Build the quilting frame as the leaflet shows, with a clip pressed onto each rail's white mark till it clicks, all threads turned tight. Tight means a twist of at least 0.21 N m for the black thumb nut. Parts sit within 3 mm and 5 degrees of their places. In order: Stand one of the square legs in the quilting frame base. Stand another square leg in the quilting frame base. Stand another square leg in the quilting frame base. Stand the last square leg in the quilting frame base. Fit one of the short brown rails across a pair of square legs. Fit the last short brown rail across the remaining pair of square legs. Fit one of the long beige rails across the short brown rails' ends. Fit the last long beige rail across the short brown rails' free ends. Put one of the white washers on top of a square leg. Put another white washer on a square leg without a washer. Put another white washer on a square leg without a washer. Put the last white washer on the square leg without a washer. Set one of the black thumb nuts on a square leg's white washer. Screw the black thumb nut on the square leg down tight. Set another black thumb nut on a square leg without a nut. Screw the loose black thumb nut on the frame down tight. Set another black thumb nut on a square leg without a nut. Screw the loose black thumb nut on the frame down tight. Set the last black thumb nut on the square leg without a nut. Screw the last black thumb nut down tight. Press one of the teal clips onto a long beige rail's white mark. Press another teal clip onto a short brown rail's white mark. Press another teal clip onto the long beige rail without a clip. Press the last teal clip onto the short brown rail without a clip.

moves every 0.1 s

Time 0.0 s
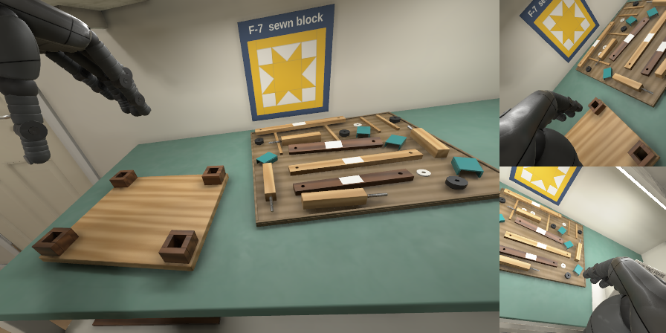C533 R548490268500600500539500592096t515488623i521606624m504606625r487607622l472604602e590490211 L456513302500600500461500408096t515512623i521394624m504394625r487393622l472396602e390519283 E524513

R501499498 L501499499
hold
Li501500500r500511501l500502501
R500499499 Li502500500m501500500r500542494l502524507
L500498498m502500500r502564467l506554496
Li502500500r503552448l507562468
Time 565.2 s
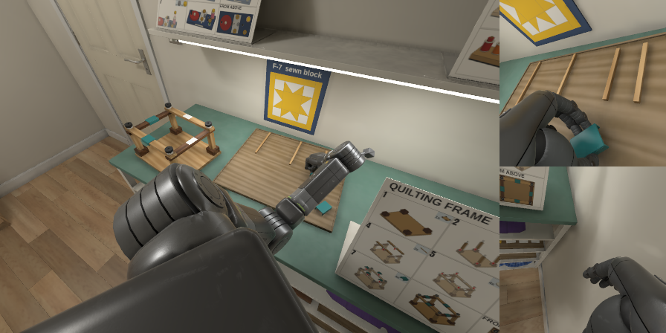C546 R606603178475597493592526529096t515488623i521606624m504606625r487607622l472604602e559559106 L566645379500600500526500404028t515475624i523432626m506432625r490460562l479460556e512621310 E562546

L497468502505502502500r500500497l500500498
L489459504508504502500
L480453507510506502500r500499497l500499498
L470453511511508503500
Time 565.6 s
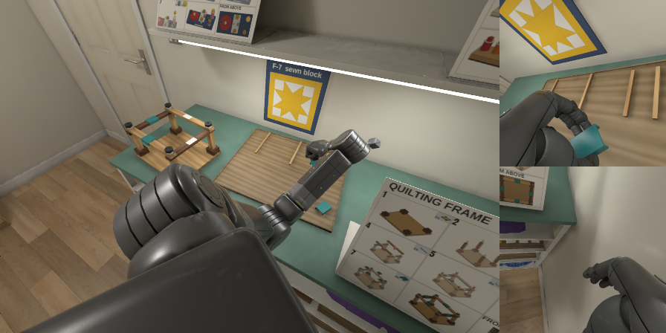C546 R606603178475597493592526529096t515488623i521606624m504606625r487607622l472604602e558559106 L562629381498599511521511403028t515476624i524433625m506433625r490460559l479460553e510621312 E562546

L464459515511508503500
L458465518511509502500r499499499l500499499e463505517
L454470519510509501500e457505516
L452474520509510501500
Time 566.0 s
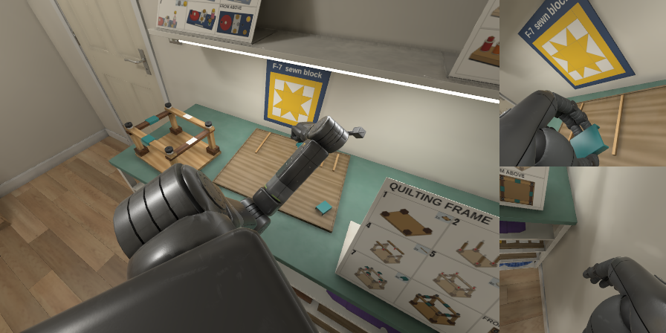C546 R606603178475597493592526529096t515488623i521606624m504606625r487607622l472604602e559559106 L546614388498596527509527404028t515476624i524433625m506433625r490459557l478459552e496623319 E562546

L450477521509510501500r500499499l500499499
L449481522508510500500
L448484522507511500500
L448486523505511500500
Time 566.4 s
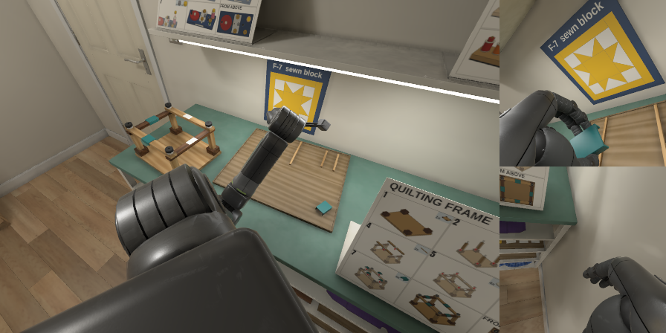C546 R606603178476597493592526529096t515488623i521606624m504606625r487607622l472604602e559559106 L526606397502593537494537407028t515476624i524433625m506433625r490458556l478458551e477623322 E562546

L447488523504511500500
L447490523502511500500
L447492524501511500500
L447493525499511500500
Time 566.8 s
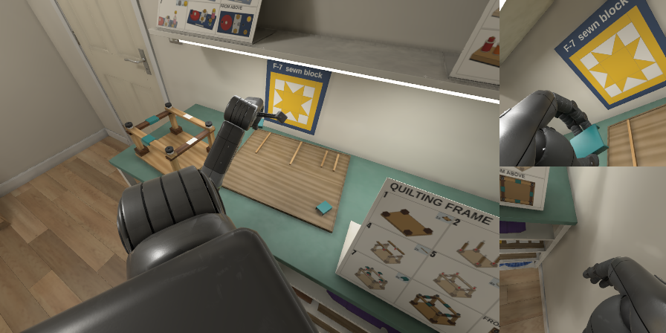C546 R607603178476597493592526529096t515488623i521606624m504606625r487607622l472604602e559559105 L505602406508591540480540411028t515476624i524433625m506433625r490458556l478458551e460621322 E562546

L447494525497511500500
L448496524496510501500
L447497524495510502500
L448499525493510503500
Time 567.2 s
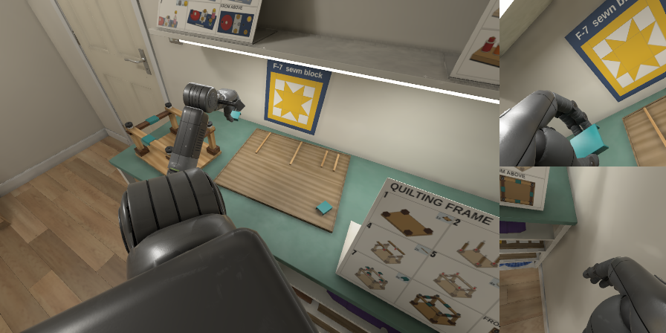C546 R607603178476597493592525529096t515488623i521606624m504606625r487607622l472604602e559559105 L486600415512593534468537413028t515476624i524433625m506433625r490458556l478458551e447614325 E562546

L448499525492510503500
L448501525491510504500
L448503525491510505500
L449505525491509506500
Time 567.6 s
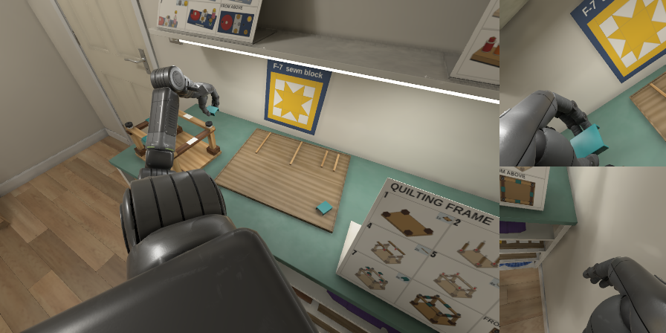C546 R607603178476597493592525529096t515488623i521606624m504606625r487607622l472604602e559559105 L464600425512597521454525415028t515476624i524433625m506433625r490458556l478458551e439601333 E562546

L450507524491508506500
L453510523491507507500
L456513521492506507500
L467517516493505506500
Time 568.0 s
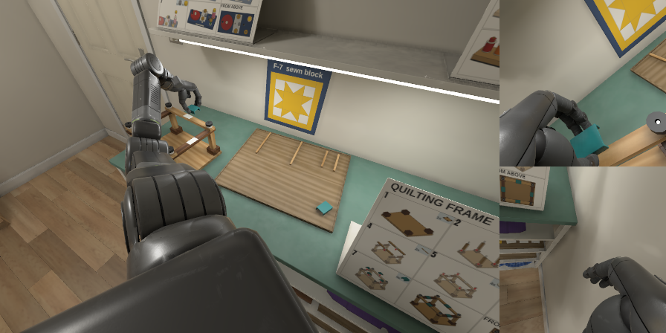C546 R607602178476597493592525529096t515488623i521606624m504606625r487607622l472604602e560559105 L442605435505600506442508419028t515476624i524433625m506433625r490458556l478458551e437584343 E562546

L479518511494503505500
L490512505496501504500
hold
L500500499
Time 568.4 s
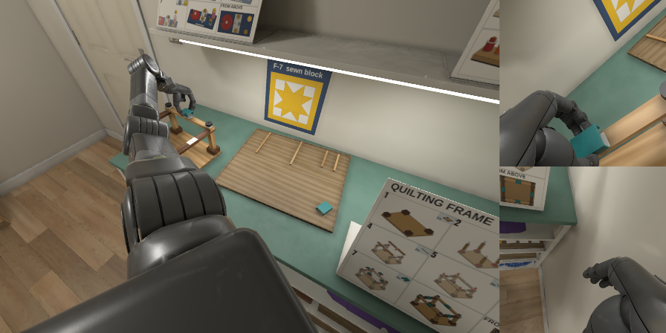C546 R607602178476597492592526529096t515488623i521606624m504606625r487607622l472604602e560559105 L436610438501600500439501421028t515476624i524433625m506433625r490458556l478458551e438575348 E562546

hold
hold
hold
hold
L503498499
